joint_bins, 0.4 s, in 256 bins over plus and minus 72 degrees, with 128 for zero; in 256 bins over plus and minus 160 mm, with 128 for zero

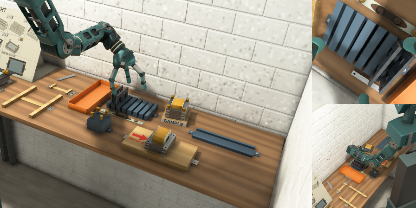R joints -26 21 69 -56 -88 -92, 518 70 103, 13 -24 -96, -46 84 -28, 122, tips 0 -69 153, 60 35 153, -60 34 152. Torso joints 811. Base. Camera -199 -975 794, 55 66 -52, 80 -59 9

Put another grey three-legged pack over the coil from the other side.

128 128 123 128 130 131 210 128 128 128 128 128 128 128 128 128 128 128 128 128
